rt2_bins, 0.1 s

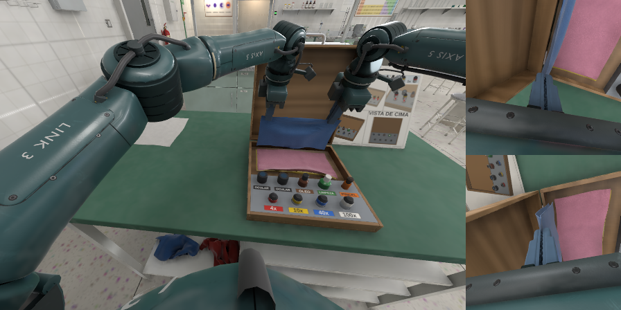R 593 -259 952, 26 -1 -97, -97 -1 -26, 2. L 594 -62 954, 26 2 -97, -97 1 -26, 2. Base. Head 6 40. Camera 114 8 1183, 76 8 -64, 10 -100 0

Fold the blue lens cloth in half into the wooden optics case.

0 129 127 127 128 128 128 255 129 128 126 128 128 128 255 128 128 128 128 128
